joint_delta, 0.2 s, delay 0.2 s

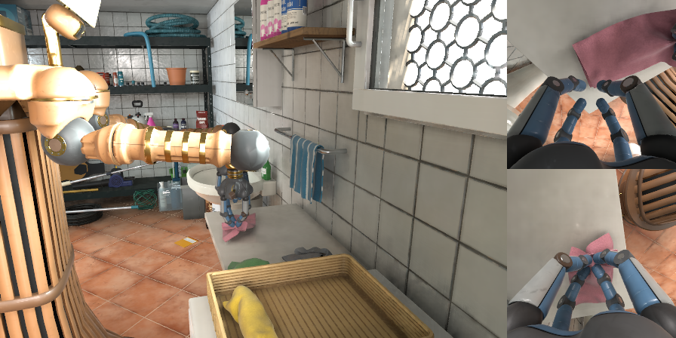R joints 24 88 -102 109 84 -80 -28, 580 19 66, 0 0 -100, -41 91 0, 5, tips 0 -12 178, 18 0 178, 0 13 178, -18 1 177. L joints 52 72 -86 114 74 -100 154, 618 214 99, 0 0 -100, 6 -100 0, 36, tips 0 28 179, 28 0 179, 0 -28 179, -27 0 178. Torso joints 279. Base. Camera 252 -1242 611, 29 92 -25, 95 -30 -1

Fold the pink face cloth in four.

R494515517497521490498495t500520487i471500481m500470479r529499481 L501497496499496503499499t500500500i500500500m500500500r500500500 T504 B500500500
